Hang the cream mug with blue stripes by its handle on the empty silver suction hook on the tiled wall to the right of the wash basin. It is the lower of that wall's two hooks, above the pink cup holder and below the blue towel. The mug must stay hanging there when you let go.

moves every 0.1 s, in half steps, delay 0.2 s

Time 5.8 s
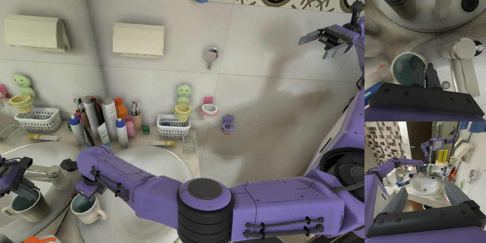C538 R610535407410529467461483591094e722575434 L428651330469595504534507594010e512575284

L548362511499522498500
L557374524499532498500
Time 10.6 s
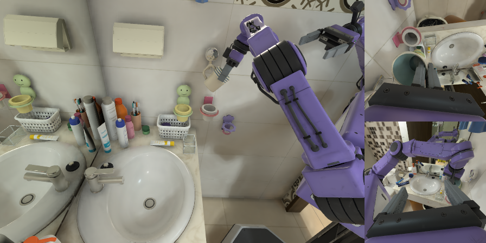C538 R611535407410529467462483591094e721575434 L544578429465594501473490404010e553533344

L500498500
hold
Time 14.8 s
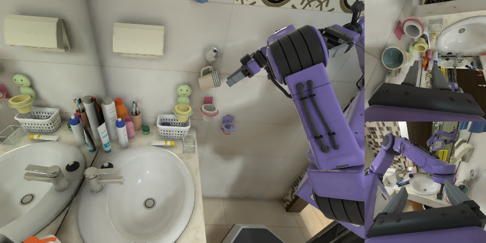C538 R611535407410529467461483591094e722575434 L551579424437576515472497404034e555525338

hold
hold
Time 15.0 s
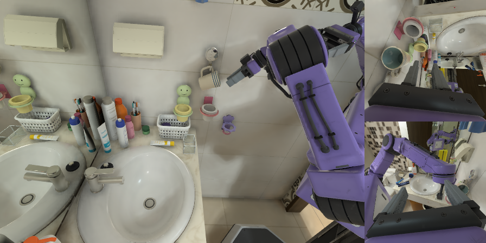C538 R611535407410529467461483591094e722575434 L551579424437576515473497404034e555525338

hold
hold
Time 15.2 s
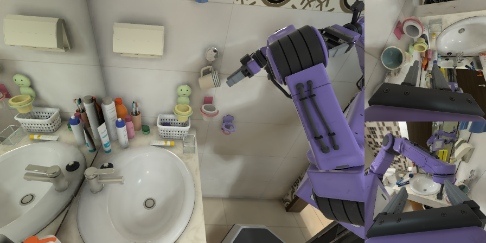C538 R611535407410529467461483591094e722575434 L551579424437576515473497404034e555525338

hold
hold
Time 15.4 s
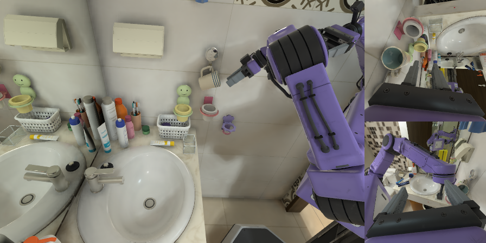C538 R611535407410529467461483591094e722575434 L551579424437576515473497404034e555525338

hold
hold
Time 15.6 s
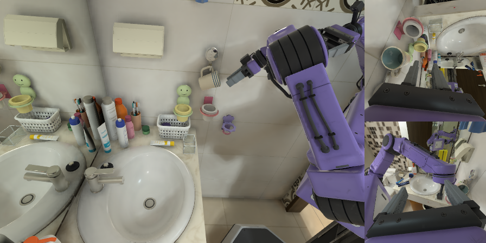C538 R611535407410529467461483591094e722575434 L551579424437576515473497404034e555525338

hold
hold
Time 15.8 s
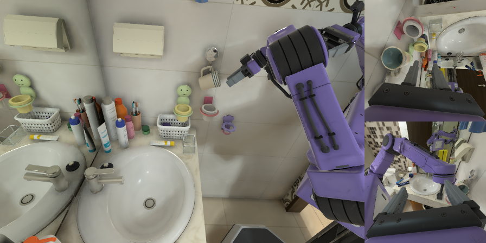C538 R611535407410529467461483591094e722575434 L551579424437576515473497404034e555525338

hold
hold
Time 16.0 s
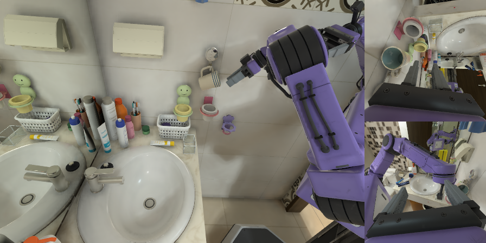C538 R611535407410529467461483591094e722575434 L551579424437576515473497404034e555525338

hold
hold
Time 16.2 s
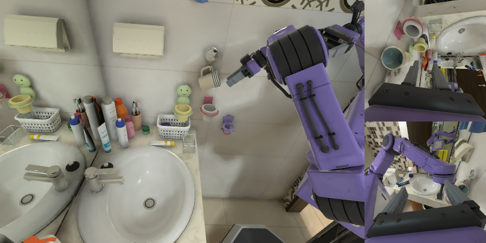C538 R611535407410529467461483591094e722575434 L551579424437576515473497404034e555525338

done
